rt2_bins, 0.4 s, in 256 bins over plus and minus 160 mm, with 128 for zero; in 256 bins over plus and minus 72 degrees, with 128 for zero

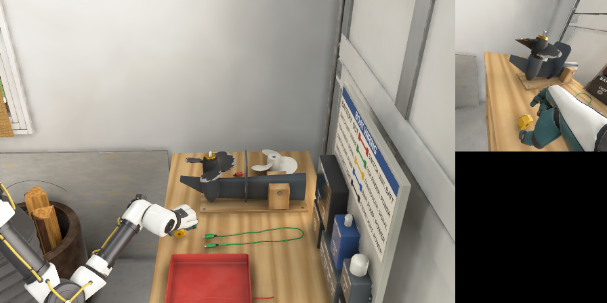R 530 -296 869, 16 36 -92, 98 2 18, 35, tips 15 12 124, 15 81 125, 6 44 74, -10 40 66, -22 40 59. Base. Camera -185 -1223 1872, 61 60 -53, 70 -71 -1

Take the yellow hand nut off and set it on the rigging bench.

0 127 128 118 164 141 69 167 128 129 128 128 127 128 128 128 128 128 128 128 128 128 128 128 128 128
